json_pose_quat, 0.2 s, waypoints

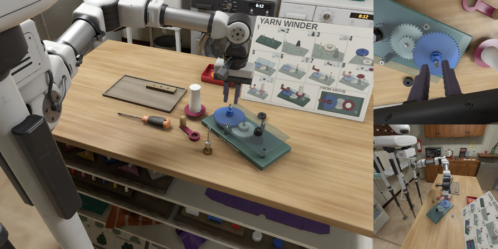R 690 -289 938, 0 1 -100, -9 100 1, 21. Base. Camera -60 -451 1470, 71 29 -64, 37 -93 -1
{"arm": {"position": [0.690, -0.289, 0.938], "rotation": [0.001, -0.045, 0.999, 0.003], "gripper": 0.021}, "base": [0.000, 0.000, 0.000]}

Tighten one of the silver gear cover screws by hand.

{"arm": {"position": [0.683, -0.290, 0.941], "rotation": [0.000, -0.277, 0.961, 0.003]}}
